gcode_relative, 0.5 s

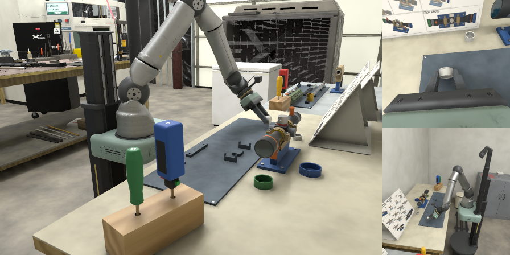R 437 358 33, 70 -1 -71, -1 -100 0, 33. Base. Camera 785 -859 378, -48 82 -30, 87 50 -2

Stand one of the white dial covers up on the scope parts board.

G91 G1 X0.3 Y0.1 Z-10.5 A0.0 B0.0 C0.0 S0.0
